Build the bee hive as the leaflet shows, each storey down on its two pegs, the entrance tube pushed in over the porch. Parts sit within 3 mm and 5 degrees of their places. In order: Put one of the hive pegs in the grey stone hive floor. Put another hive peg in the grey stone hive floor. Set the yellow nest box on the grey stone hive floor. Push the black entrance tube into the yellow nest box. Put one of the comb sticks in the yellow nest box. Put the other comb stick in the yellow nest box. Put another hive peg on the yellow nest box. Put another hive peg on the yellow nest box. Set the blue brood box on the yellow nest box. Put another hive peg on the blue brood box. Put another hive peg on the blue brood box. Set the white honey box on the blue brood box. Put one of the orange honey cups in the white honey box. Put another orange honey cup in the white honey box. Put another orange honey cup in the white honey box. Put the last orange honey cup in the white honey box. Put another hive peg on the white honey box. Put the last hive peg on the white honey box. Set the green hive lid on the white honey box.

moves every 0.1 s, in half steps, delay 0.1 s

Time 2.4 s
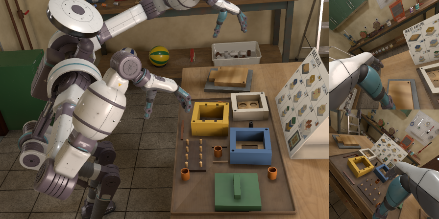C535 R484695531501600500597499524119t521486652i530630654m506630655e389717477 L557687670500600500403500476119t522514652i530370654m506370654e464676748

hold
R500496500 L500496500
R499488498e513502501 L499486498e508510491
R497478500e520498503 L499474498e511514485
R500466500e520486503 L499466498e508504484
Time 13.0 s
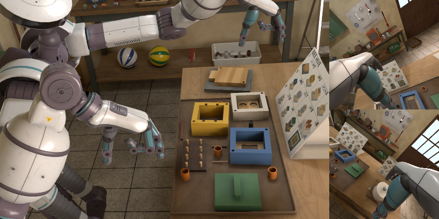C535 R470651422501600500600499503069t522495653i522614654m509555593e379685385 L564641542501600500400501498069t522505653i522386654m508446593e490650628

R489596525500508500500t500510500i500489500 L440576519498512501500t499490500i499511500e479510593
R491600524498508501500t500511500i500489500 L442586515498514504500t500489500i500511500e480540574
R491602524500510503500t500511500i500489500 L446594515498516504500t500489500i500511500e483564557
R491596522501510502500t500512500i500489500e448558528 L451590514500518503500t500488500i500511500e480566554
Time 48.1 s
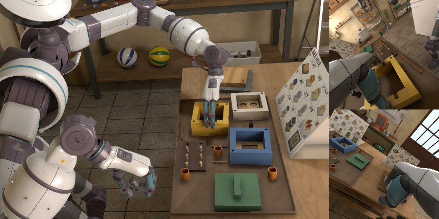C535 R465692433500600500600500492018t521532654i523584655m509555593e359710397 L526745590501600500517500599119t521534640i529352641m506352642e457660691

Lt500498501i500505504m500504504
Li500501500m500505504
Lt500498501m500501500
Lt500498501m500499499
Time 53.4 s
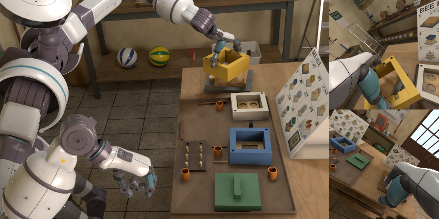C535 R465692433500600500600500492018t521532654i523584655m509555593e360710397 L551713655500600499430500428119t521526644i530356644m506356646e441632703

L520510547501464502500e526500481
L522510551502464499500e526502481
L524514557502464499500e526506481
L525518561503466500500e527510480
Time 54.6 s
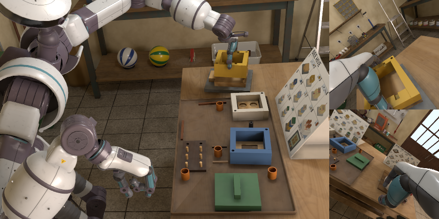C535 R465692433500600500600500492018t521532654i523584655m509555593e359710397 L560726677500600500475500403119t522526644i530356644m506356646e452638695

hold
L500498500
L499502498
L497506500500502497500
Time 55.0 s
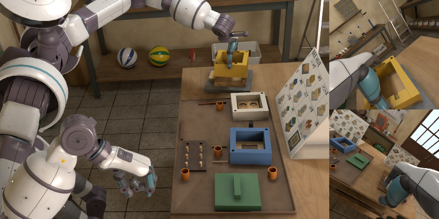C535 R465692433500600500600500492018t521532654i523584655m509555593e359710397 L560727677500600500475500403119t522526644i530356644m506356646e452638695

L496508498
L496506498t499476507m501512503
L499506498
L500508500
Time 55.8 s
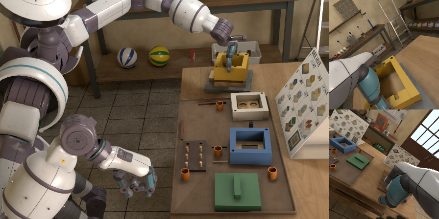C535 R465692433500600500600500492018t521532654i523584655m509555593e359710397 L560731677502600500474501403119t521526644i530356644m506356646e451641696

L500508500
L500508500
L499508498
L499506498
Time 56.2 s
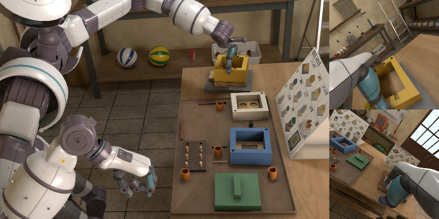C535 R465692433500600500600500492018t521532654i523584655m509555593e359710397 L560734677502600500474500403119t521526644i530356644m506356646e452642696

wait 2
L500502500t500488504i499508503m500506502
Lt499500500i499500500m500501500
Li500499500m500499500
Lt498501499i500499499m500499499
Lt499501499
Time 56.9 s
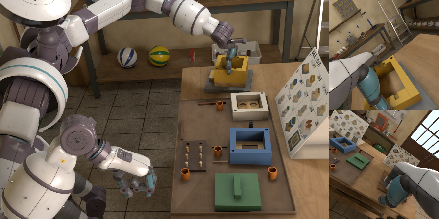C535 R465692433500600500600500492018t521532654i523584655m509555593e359710397 L560734677502600500474500403119t521527644i530354643m506354646e452642695

Lt498502499i500500499m500499499
Lt499506497i500496496m500495495
Lt498510491i500490491m500490491
Lt499508491i500489491
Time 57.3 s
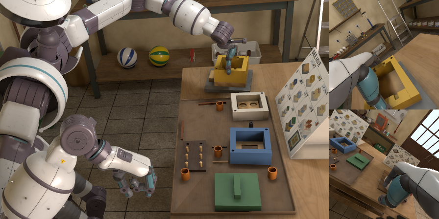C535 R465692433500600500600500492018t521532654i523584655m509555593e359710397 L560734677502600500474500403119t520532641i530352640m506351642e452642696

L500500500t502505493i500494495
Lt502501498i500499500
Li500502502
L500492500
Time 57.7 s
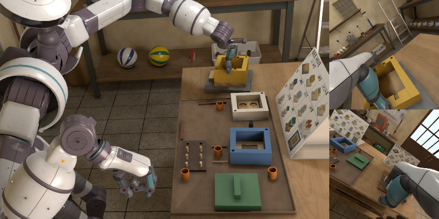C535 R465692433500600500600500492018t521532654i523584655m509555593e359710397 L560734677502600500474500403119t521539634i530344634m506344636e452642696

L500478500e500486500
L500462500e494474502
L499450498
L502446499
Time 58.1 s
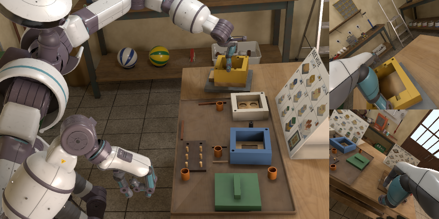C535 R465692433500600500600500492018t521532654i523584655m509555593e360710397 L560729677502600500474501403119t521539634i530345635m506344636e451638696

L500464500
L501480502
L501492502
hold
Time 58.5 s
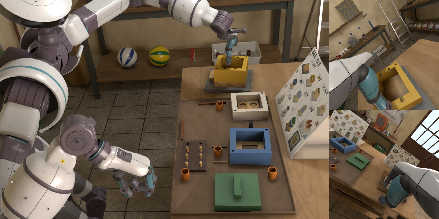C535 R465692433500600500600500492018t521532654i523584655m509555593e360710397 L560721677502600500474501403119t521539634i530345635m506344636e450636696

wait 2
Lt500500501i499501501m500502501
Lt501495506i497506507m499523506
Lt502488511i494511511m500568499
Lt500480515i493520515m501587477
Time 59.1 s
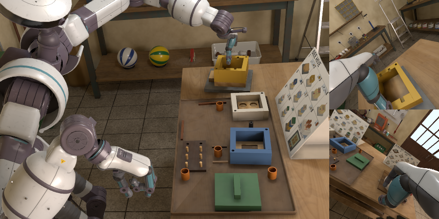C535 R465692433500600500600500492018t521532654i523584655m509555593e360710397 L560721677502600500474501403119t521537637i528348639m506358640e450636697

Lt500481512i495521512m503574452
Lt502487507
Lt500493503m500512478
Lm501503493
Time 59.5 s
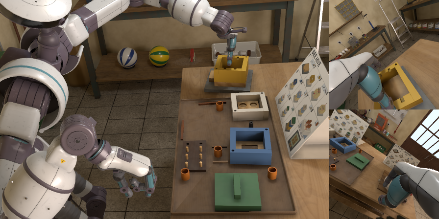C535 R465692433500600500600500492018t521532654i523584655m509555593e360710397 L560721677502600500474501403089t523516651i522369652m508444597e450636696

hold
hold
R503500500
R504500499503502500500
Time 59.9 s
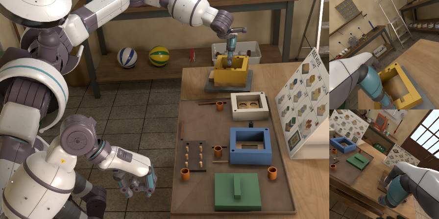C535 R465692433500600500600500492018t521532654i523584655m509555593e360710397 L560721677502600500474501403085t522514652i522370653m509446593e450636696

R507502500
R513504501504502499500e508504501
R517504500507504500500e514506502
R520504500508506501500e517506500
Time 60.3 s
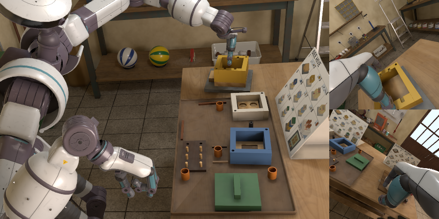C535 R468693433500600503600500490018t521532654i523584655m509555593e362710397 L560721677502600500474501403085t522514652i522370653m509446593e450636696

R523506501508506501500e517504500
R526506501510506500500e517506500
R528506502513506501500e520506500
R531508502513508501500e523506501
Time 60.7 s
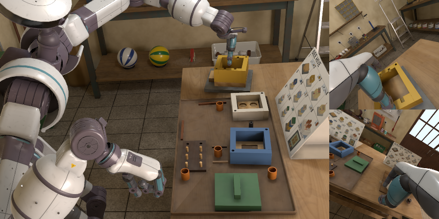C535 R473694434499599511599502486018t521532654i523584655m509555593e366711396 L560721677502600500474501403085t522514652i522370653m509446593e450637697

R535508504513508501500e526506501
R538508507513506501500e527508503
R538506512513506501500e530508503
R538506514512506499500e531510505
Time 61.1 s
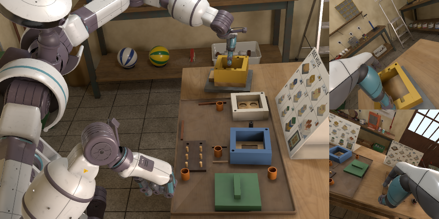C535 R481695436499598521598505481018t521532654i523584655m509555593e372712396 L560721677502600500474501403085t522514652i522370653m509446593e450636696

R539508519512504499500e531512505
R541506522512502499500e534510505
R542502524510500497500e536510506
R545502527512500496500e538510507
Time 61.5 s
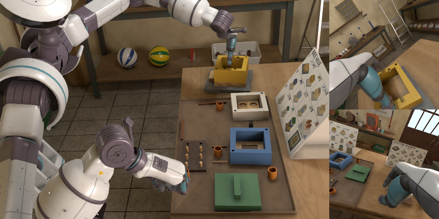C535 R489697440499596529598507480018t521532654i523584655m509555593e380713397 L560721677502600500474501403085t522514652i522370653m509446593e450636696

R544502530512500496500e538510507
R544498532510500497500e540508508
R545498534510500497500e543506508
R549498536510500497500e546506508
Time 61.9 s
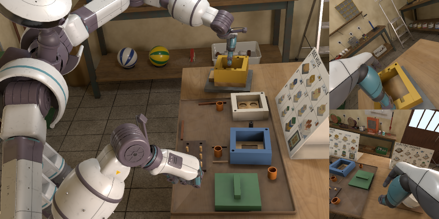C535 R499696447500593537598507481018t521532654i523584655m509555593e389714398 L560721677502600500474501403085t522514652i522370653m509446593e450636696

R550500538510498497500e546504508
R550496541510498497500e546502508
R548494542510500497500e547500510
R546494546510498497500
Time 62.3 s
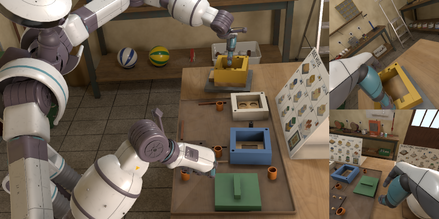C535 R510696456501590544598508482018t521532654i523584655m509555593e400714400 L560721677502600500474501403085t522514652i522370653m509446593e450636696

R542496551508496497500
R540496558505492496500
R535494564503490498500 L500500500
R530494568500488497500e550490511
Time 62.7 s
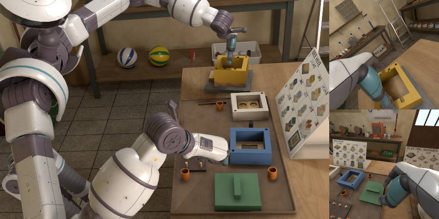C535 R519695468499588548599507487018t521532654i523584655m509555593e412713403 L560721677502600500474501403085t522514652i522370653m509446593e450636696

R526494570499486496500e547486510
R522494571499486496500e548486512
R521494569498486497500e549484513
R518494569496486495500e549482513
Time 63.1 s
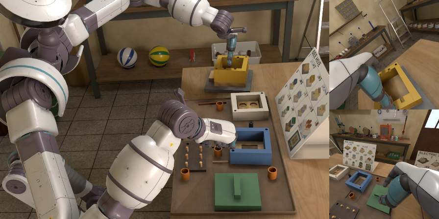C535 R525694483496589546600506497018t521532654i523584655m509555593e423709405 L560721677502600500474501403085t522514652i522370653m509446593e450636696

R518490569496488495500e548478512
R515494568496488495500e547476513
R515492564495486496500e545474511
R512492561495486496500e544472512
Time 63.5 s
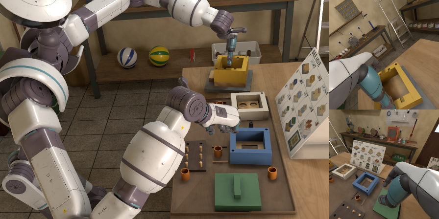C535 R528692498494591542600503507018t521532654i523584655m509555593e434703408 L560721677502600500474501403085t522514652i522370653m509446593e450636696

R511494559494488495500e541470512
R510494557494490495500e540466510
R507496554492490496500e539466509
R507494550492488496500e537464510
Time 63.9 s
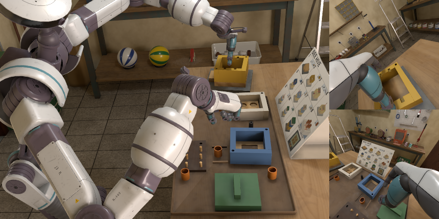C535 R531691511493593536599501516018t521532654i523584655m509555593e444696411 L560721677502600500474501403085t522514652i522370653m509446593e450636696

R507494547492488496500e534462510
R505498544492490496500e532462509
R504500539492492496500e529462509
R504498536492492496500e528460507
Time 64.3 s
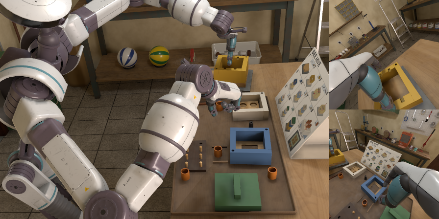C535 R532691520493596529597500524018t521532654i523584655m509555593e451688413 L560721677502600500474501403085t522514652i522370653m509446593e450636696

R505498534492492496500e526458508
R504500529490494497500e523462508
R503500525490494497500e522460506
R504502522492494496500e519462506
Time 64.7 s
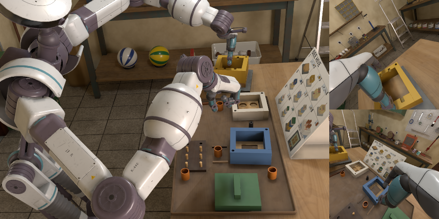C535 R533690527494598521596500529018t521532654i523584655m509555593e457679415 L560721677502600500474501403085t522514652i522370653m509446593e450636696

R504500519492494496500e516462505
R503498518492496496500e515462507
R503502515490496497500e515464507
R504504512490496497500e514466505
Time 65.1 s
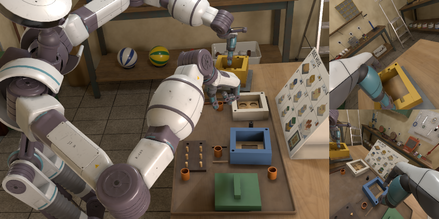C535 R534691531496599514594499533018t521532654i523584655m509555593e460670416 L560721677502600500474501403085t522514652i522370653m509446593e450636696

R504502509493496498500e511468505
R503500508493496498500e508470504
R504500505493498498500e508470504
R502502503493498498500e506472501
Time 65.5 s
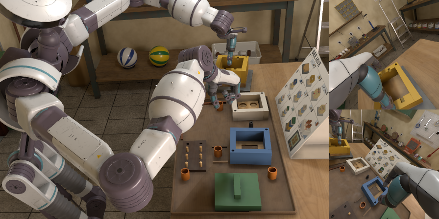C535 R535691533497600508593500536018t521532654i523584655m509555593e463663417 L560721677502600500474501403085t522514652i522370653m509446593e450636696

R502504503493498498500e506476505
R504498502493498498500e505476504
R503500500
R503504500497500500500e503484500
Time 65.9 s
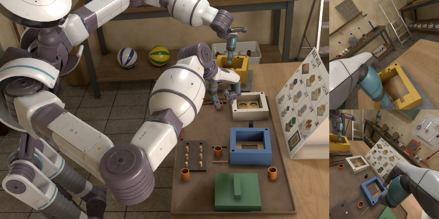C535 R536692533499600503593500537018t521532654i523584655m509555593e464659418 L560721677502600500474500403085t522514652i522370653m509446593e450636696

R503502500496500498500e502480499
R502498499496498498500e501484502
Re500492500
hold
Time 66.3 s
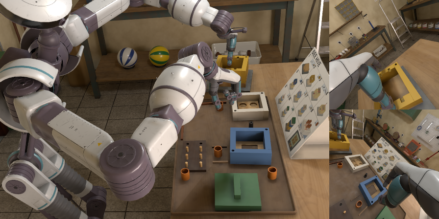C535 R536692532500600501593500538018t521532654i523584655m509555593e464656418 L560721677502600500474501403085t522514652i522370653m509446593e450636697

R502502499
R503500500499500498500
hold
hold
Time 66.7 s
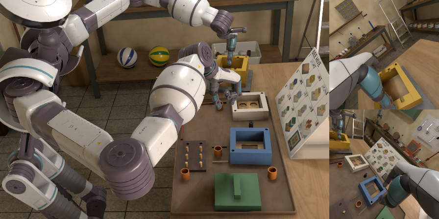C535 R537692532500600500593500538018t521532654i523584655m509555593e464656418 L560721677502600500474501403085t522514652i522370653m509446593e450636697

R508500514 L487492489499504498500t500495501i500501500
R521504529 L471482477495510496500t500491501i500504501
R533518548498498501500 L456468468492518493500t499489501i499507502e447486539
R542530561498494501500 L446460463488524491500t499489500i499509501e431486548
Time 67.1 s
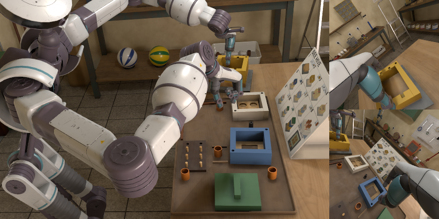C535 R540693536500600500593500538018t521532654i523584655m509555593e469657424 L556718673504600498469499405077t522507653i522373653m509446593e443635701

R547542567500492500500 L444458461485528489500t500489500i500510501e423494551
R547554567502492499500e540524558 L448466463482530489500t500489500i500510500e421504551
R547560567502490499500e537524557 L456468468482532489500t500489500i500510500
R547558565502488499500 L463468473483532487500t500489500i500511500
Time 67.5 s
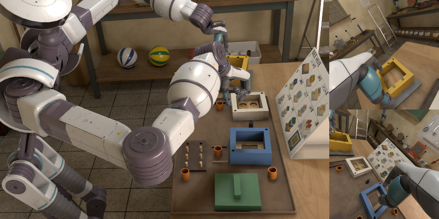C535 R550703551499600500590501543018t521532654i523584655m509555593e478661437 L545710665511598486449493414057t521494653i521386655m509446593e427635712

R546566563502488499500 L463480477483532490500t500489500i500511500
R547562565500490497500 L468478476482532489500t500489500i500511500
R545566564500490497500 L468480476482532489500t500491500i500511500
R541568559502492499500e522530561 L467482479483532487500t500491500i500511500
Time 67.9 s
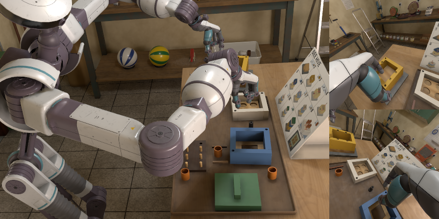C535 R560716565499600499586501551018t521532654i523584655m509555593e485669452 L537705658514595472430490430037t521480653i521400655m509446593e412640719

R534568547502494499500e517528550 L469482478483532487500t500501500i500503500
R525562534 L468482476482532489500t501490498i502512498m500500497
R512554516 L467486475482532489500t500501500i500503500m500499500
R505534504 L468482474482532486500t500498500i500503500
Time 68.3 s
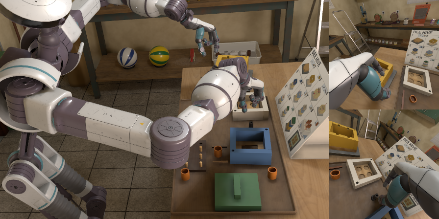C535 R567731575498600499584502554018t521532654i523584655m509555593e488675460 L530701653514590458414489449024t522473652i522411654m509446592e399645723

R500518500 L464482472483532487500t501493499i501508499m500500499
L460484470482532489500t500501500i500500501m500500501
L457484465482532489500t500498500i500503500
L450484459482532489500t499504501i499495501
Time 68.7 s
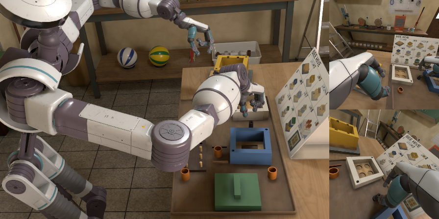C535 R567734575499600500584501554018t521532654i523584655m509555593e488676460 L522696645510583445404493472020t522471652i523414655m509446592e388649726

L444486454485530489500
L443490453486526491500
L453494460488518494500
L470498472492512496500
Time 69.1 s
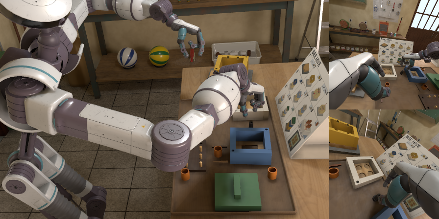C535 R567734575499600500584501554018t521532654i523584655m509555593e488676460 L510693635504576435400499492024t521473653i522411655m509446593e380652727

L486502488
hold
L500500500
hold
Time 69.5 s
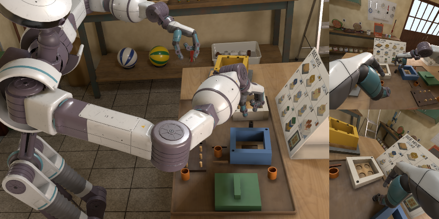C535 R567734575499600500584501554018t521532654i523584655m509555593e488676460 L507693633503575433400500496024t521473653i522411655m509446593e379653727

R500502500
R503514498499498498500
R507528492
R508544491
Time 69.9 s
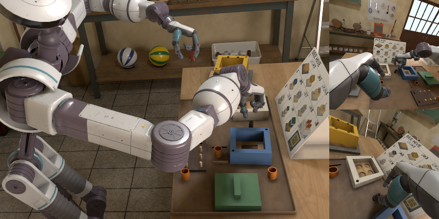C535 R568737574500600499583500555018t521532654i523584655m509555593e488677460 L507693633503575433400500496024t521473653i522411655m509446593e379653727

R508552494500500497500e496520501
R503548498
R500532500
R498522501
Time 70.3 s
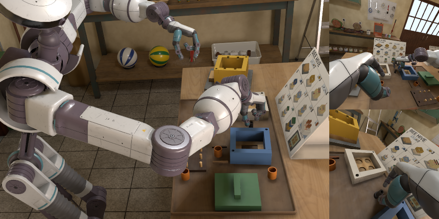C535 R569747573501600499583499555018t521532654i523584655m509555593e487682461 L507693633503575433400500496024t521473653i522411655m509446593e379653727

R500516500
hold
R500504500
R500500500t500504500i500498500
